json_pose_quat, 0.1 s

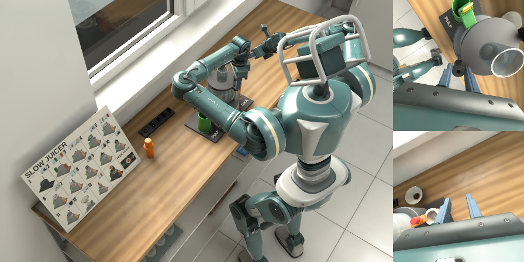R 542 -166 994, 64 5 -77, 9 -100 1, 36. L 403 34 1025, 0 -1 -100, 93 -37 1, 28. Base. Camera -565 865 2271, 53 -34 -78, -55 -84 0
{"right": {"position": [0.542, -0.166, 0.994], "rotation": [0.010, -0.939, -0.042, -0.341], "gripper": 0.036}, "left": {"position": [0.403, 0.034, 1.025], "rotation": [0.004, 0.826, 0.563, 0.000], "gripper": 0.028}, "base": [0.000, 0.000, 0.000]}

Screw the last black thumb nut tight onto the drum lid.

{"left": {"position": [0.403, 0.035, 1.025], "rotation": [0.003, 0.904, 0.427, 0.000], "gripper": 0.021}}
